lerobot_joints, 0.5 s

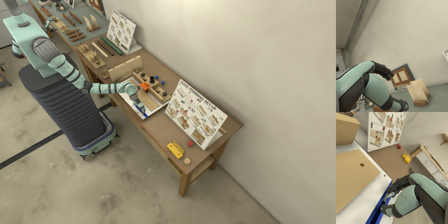R joints 14 12 38 72 -7 -81 84, 355 -581 45, 0 0 -100, 1 -100 0, 26, tips 12 20 104, 20 58 106, 6 59 105. L joints -30 18 46 106 102 -23 -35, 253 618 252, 78 14 -61, -46 -54 -71, 60, tips 12 -3 104, 18 -76 105, 4 -76 105. Torso joints 407. Base. Camera -58 -1388 1182, 39 47 -80, 77 -64 0
{"right_j1.pos": 13.8, "right_j2.pos": 12.1, "right_j3.pos": 38.0, "right_j4.pos": 72.0, "right_j5.pos": -6.6, "right_j6.pos": -81.3, "right_j7.pos": 83.6, "right_grip.pos": 32, "right_thumb_x.pos": 12.3, "right_thumb_y.pos": 19.9, "right_thumb_z.pos": 104.5, "right_index_x.pos": 19.8, "right_index_y.pos": 58.5, "right_index_z.pos": 105.6, "right_middle_x.pos": 5.7, "right_middle_y.pos": 58.7, "right_middle_z.pos": 105.2, "left_j1.pos": -29.7, "left_j2.pos": 17.7, "left_j3.pos": 45.8, "left_j4.pos": 105.5, "left_j5.pos": 101.9, "left_j6.pos": -23.3, "left_j7.pos": -34.9, "left_grip.pos": 75, "left_thumb_x.pos": 12.4, "left_thumb_y.pos": -3.0, "left_thumb_z.pos": 104.1, "left_index_x.pos": 18.0, "left_index_y.pos": -75.7, "left_index_z.pos": 105.3, "left_middle_x.pos": 3.5, "left_middle_y.pos": -76.0, "left_middle_z.pos": 105.4, "t1.pos": 407.3, "forward.pos": 0.0, "left.pos": 0.0, "turn_left.pos": 0.0}

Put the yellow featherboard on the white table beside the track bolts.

{"right_j1.pos": 13.2, "right_j2.pos": 8.9, "right_j3.pos": 37.5, "right_j4.pos": 75.3, "right_j5.pos": -8.0, "right_j6.pos": -83.0, "right_j7.pos": 84.6, "right_grip.pos": 32, "right_thumb_x.pos": 12.3, "right_thumb_y.pos": 20.0, "right_thumb_z.pos": 104.5, "right_index_x.pos": 20.1, "right_index_y.pos": 58.5, "right_index_z.pos": 105.8, "right_middle_x.pos": 5.7, "right_middle_y.pos": 59.1, "right_middle_z.pos": 105.2, "left_j1.pos": -29.7, "left_j2.pos": 17.7, "left_j3.pos": 45.8, "left_j4.pos": 105.5, "left_j5.pos": 101.9, "left_j6.pos": -23.3, "left_j7.pos": -34.9, "left_grip.pos": 75, "left_thumb_x.pos": 12.5, "left_thumb_y.pos": -2.5, "left_thumb_z.pos": 103.9, "left_index_x.pos": 18.0, "left_index_y.pos": -76.0, "left_index_z.pos": 105.5, "left_middle_x.pos": 3.5, "left_middle_y.pos": -76.7, "left_middle_z.pos": 105.4, "t1.pos": 407.3, "forward.pos": 0.0, "left.pos": 0.1, "turn_left.pos": 0.0}
